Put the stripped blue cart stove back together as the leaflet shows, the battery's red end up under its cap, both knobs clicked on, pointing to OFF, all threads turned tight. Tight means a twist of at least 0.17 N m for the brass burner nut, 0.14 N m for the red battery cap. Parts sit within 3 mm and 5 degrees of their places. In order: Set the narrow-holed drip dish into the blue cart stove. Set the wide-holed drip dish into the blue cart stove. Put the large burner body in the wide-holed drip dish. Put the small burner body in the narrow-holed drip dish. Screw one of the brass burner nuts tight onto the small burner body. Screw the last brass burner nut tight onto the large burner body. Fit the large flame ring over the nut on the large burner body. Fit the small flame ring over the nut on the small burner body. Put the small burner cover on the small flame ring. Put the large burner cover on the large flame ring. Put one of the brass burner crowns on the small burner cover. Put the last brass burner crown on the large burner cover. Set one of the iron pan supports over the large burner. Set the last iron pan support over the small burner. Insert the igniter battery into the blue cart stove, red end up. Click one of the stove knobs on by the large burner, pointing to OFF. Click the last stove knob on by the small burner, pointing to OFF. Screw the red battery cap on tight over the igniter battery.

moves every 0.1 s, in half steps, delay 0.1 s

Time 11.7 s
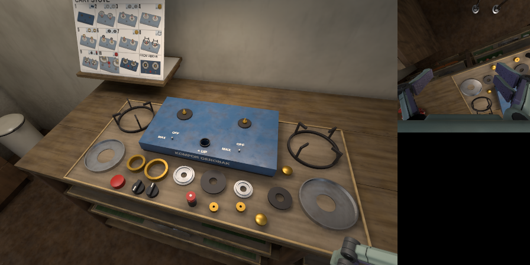C547 R549576249500600500421500561120e502540176

hold
B501497500
B503489500
B507479500
B510471500
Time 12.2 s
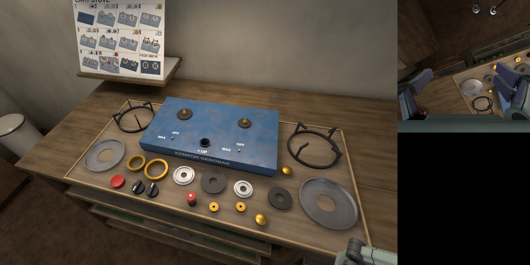C547 R552576248500600500421500561120e504540176

B511468500
B510468500
B509473500
B506482499
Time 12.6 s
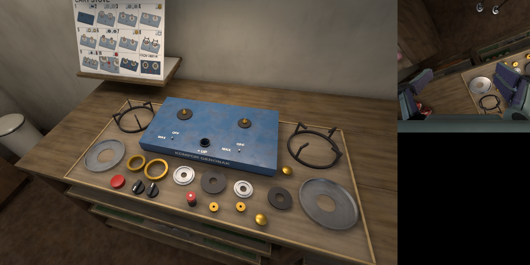C547 R565576244500600500421500561120e516540172

B503492499
hold
hold
hold
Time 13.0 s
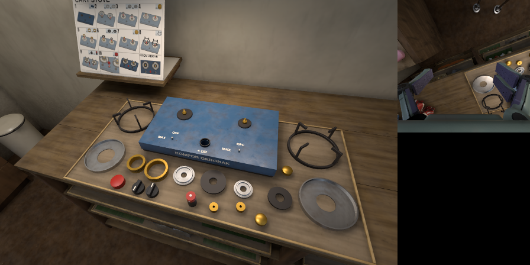C547 R568576242500600500421500561120e521540170

hold
hold
hold
R500494506500486500460
R497492518500474500460
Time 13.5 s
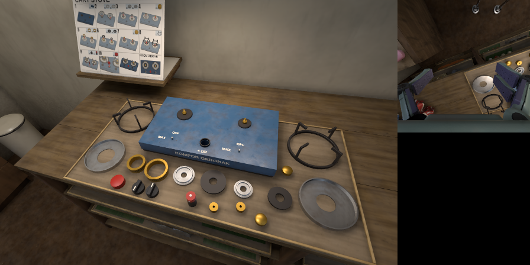C547 R568576242500600500420500561120e521540170

R495506537500466500460
R492528557500466500460
R491548572500464500460e538516534
R489560579500464500460
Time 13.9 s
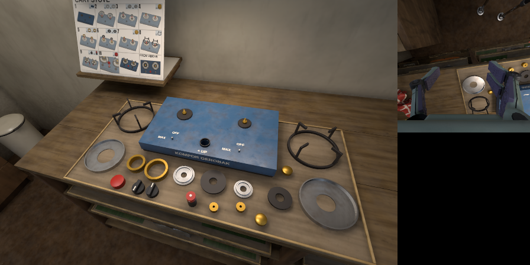C547 R567579251500600500408500540094e526542174

R487566579500464500460
R487568579500464500460
R489568579502464499460
R489566579502464499460e539530551
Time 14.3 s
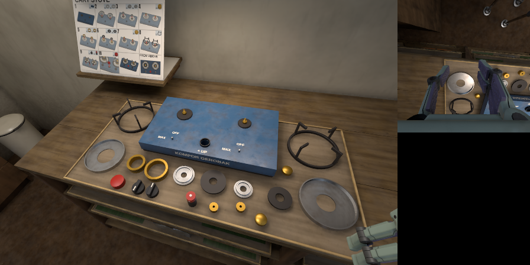C547 R565592268500600499401500515057e535548183

R489566579502464499468e536526556
R487566581500464500500
R488566577502466499500
R489570574502464499500
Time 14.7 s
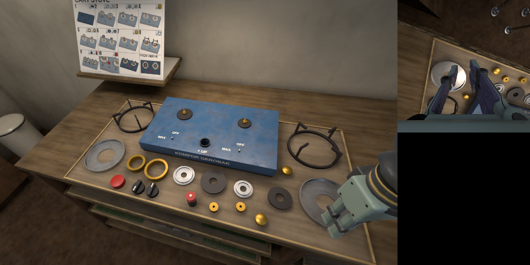C547 R562606284500600499401499489021e543554195

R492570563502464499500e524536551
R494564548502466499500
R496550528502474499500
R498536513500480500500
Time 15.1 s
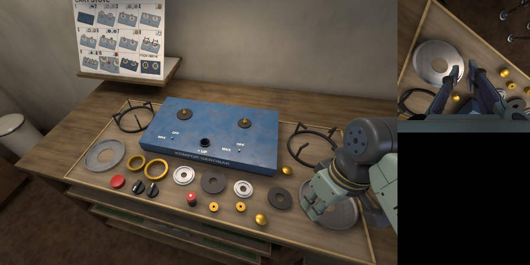C547 R560620296499600500406499465020e548562206

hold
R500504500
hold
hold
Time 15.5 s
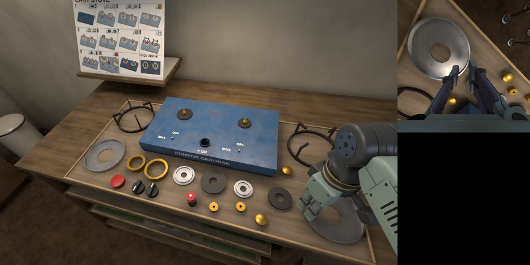C547 R560623297500600500409499459020e549565208

R499492498502512499500
R499486496502522499500
R495488489499528498500
R493498483500528500500e494486487
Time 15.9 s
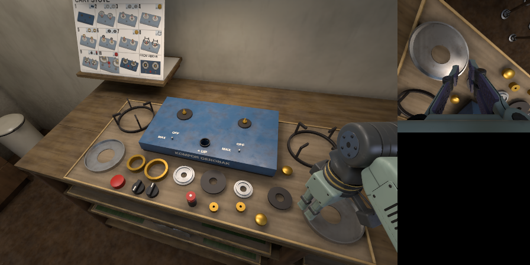C547 R560621296500600500405500468020e549564207

R493508485500524500500e495496483
R497512490500518500500e498502492
R497512497
hold
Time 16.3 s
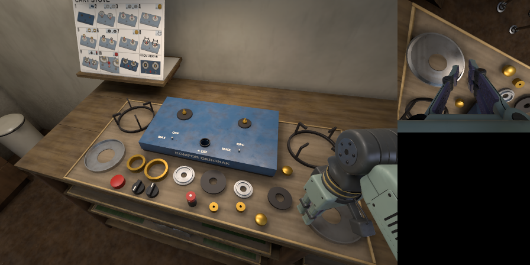C547 R559623294500600500401500484020e548563204

hold
hold
R500512500500500500496
R499522498
R499530498
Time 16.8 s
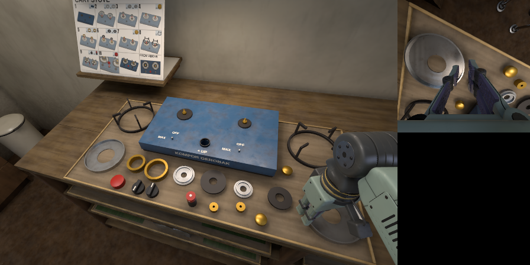C547 R559625294500600500401500484019e548564204

R500528500
R500518500
hold
hold
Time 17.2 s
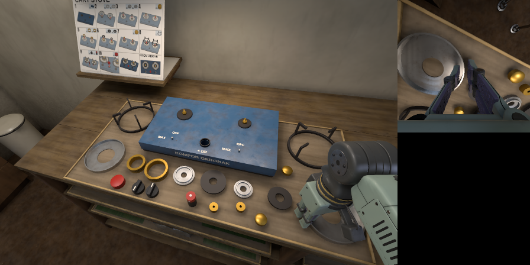C547 R559629294500600500401500484016e548567204

R500500500500500500484
hold
hold
hold
hold
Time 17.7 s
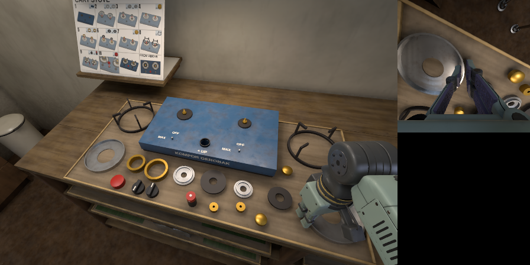C547 R559629294500600500401500484006e548567204

hold
hold
hold
R500498500
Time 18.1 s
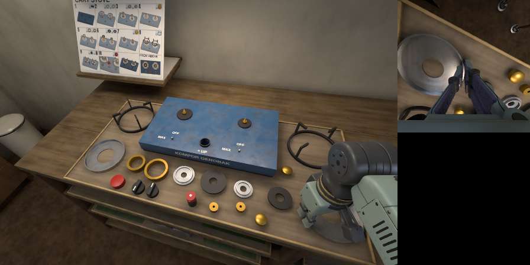C547 R559629294500600500401500484002e548567204

R500488500
R501472502500498500500
R493448511500488500500e500468513
R483430526500478500500
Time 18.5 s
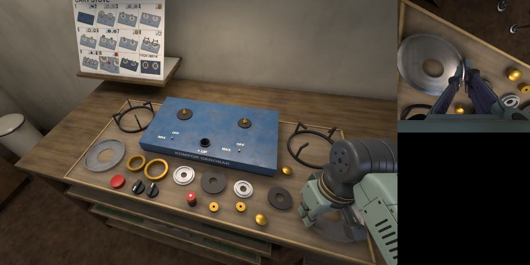C547 R559627294500600500401500484002e548566204

R470430551500470500500
R457442570500464500500
R447458585500462500500e511476584
R442470591500462500500e509482589
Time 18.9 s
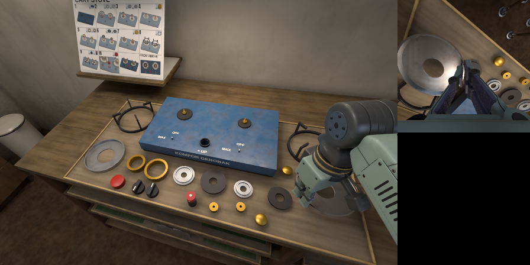C547 R553614303500600500407500464002e550560213

R444476590500462500500e504486595
R443478593502462499500e500492594
R443476593502462499500e494490596
R443476593502462499500e488492598
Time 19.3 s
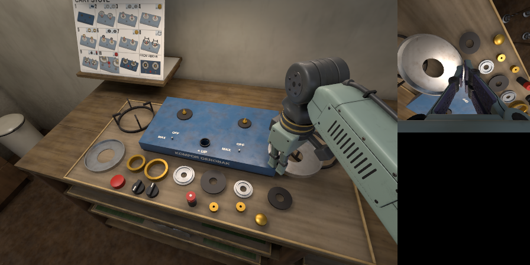C547 R541608322499600499420499440002e550556233

R443476593502462499500e482490598
R442480591502462499500e477492595
R446488583501464498500e473496590
R452496575502464499500e473502577
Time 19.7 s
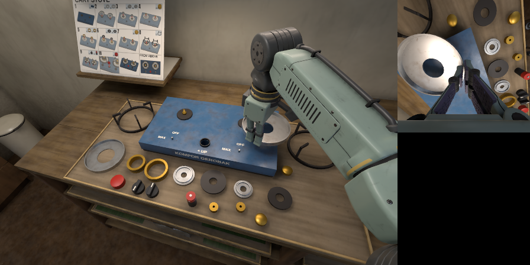C547 R529603341499600499439499421002e547554253

R468508554502474499500e482506550
R485516527502484499500
R495514510
hold
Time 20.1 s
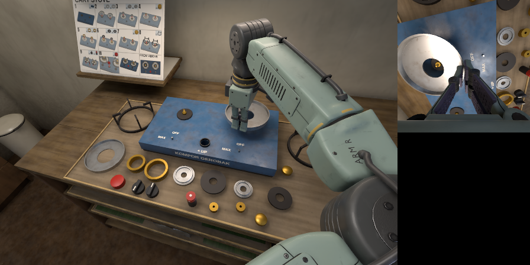C547 R522604352500600500456500410002e542555265

hold
hold
R501508498502500499500
R501516498
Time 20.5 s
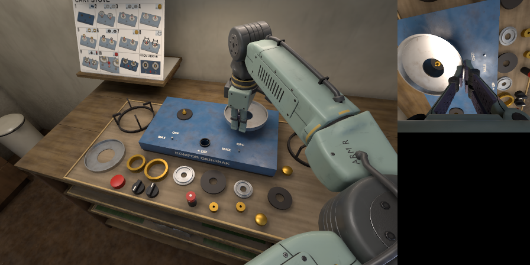C547 R522605353500600500457500410002e542556266

R501524498502500499500
R502528499502500499500
R500530500
R500526500502500499500
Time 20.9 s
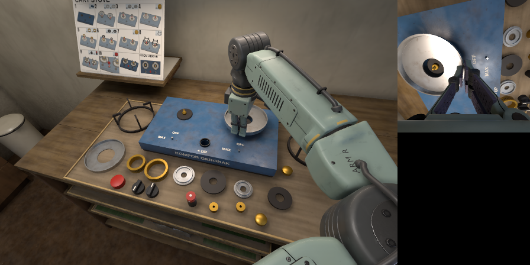C547 R522610352500600501457501410002e544559264

R500520500
R500512500
R500506500
hold
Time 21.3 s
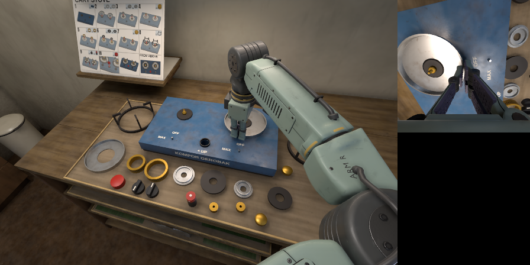C547 R522614352501600502457502410002e544561264

hold
R500500500500500500510
R500500500500500500508
hold
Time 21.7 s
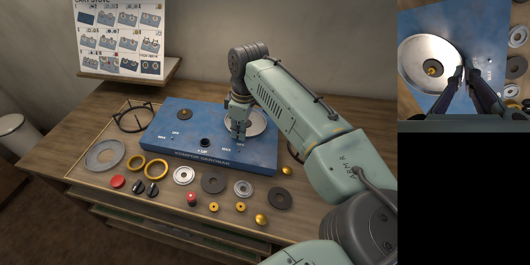C547 R522614352501600502456502410009e544561264

hold
R500498500
R499488498498500501500e497486503
R498474499496498501506
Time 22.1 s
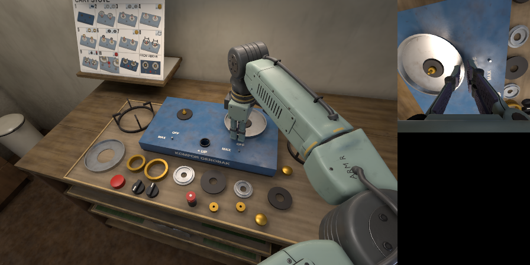C547 R522614352501600502457502410014e544561264

R482458497498492501500
R461452495500486500500
R431464492500476500500
R405484489498466501500e487486521
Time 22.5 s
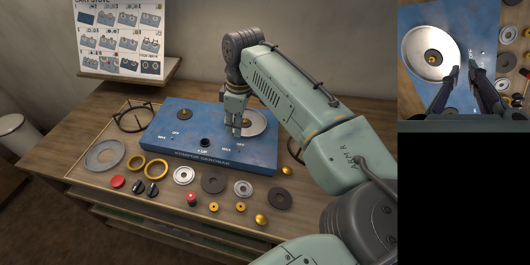C547 R517606351500600501463501407020e543557265

R391502485498462501500e487494525
R391510485500462500500e486502529
R389514486500462500500e483506534
R391514487500462500500e479504540
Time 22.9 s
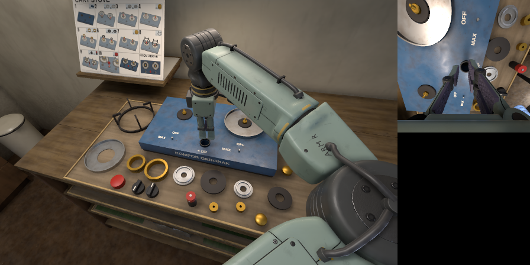C547 R495606348501600500489501401020e540556270

R389514486498462501500e474506546
R391514485499462502500e472506546
R393514485499462502500
R391514485500462500500
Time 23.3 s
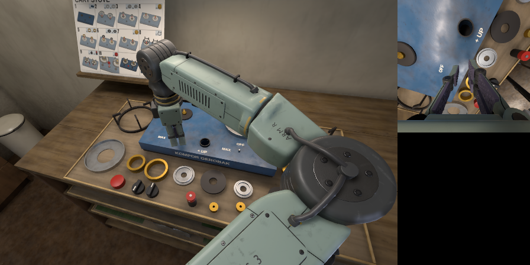C547 R472609345500600500516500401020e535556279

R391512487500462500500
R391512487501464502500e451506557
R393514487501462502500e444504557
R391514485501462502500e440502556
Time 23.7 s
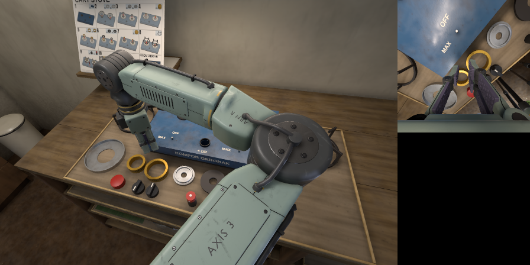C547 R449612342500600500542500409020e526558291

R391516485500462500500e432508558
R393520487500464500500e431510555
R404530488499464502500e435516547
R424538490501466502500
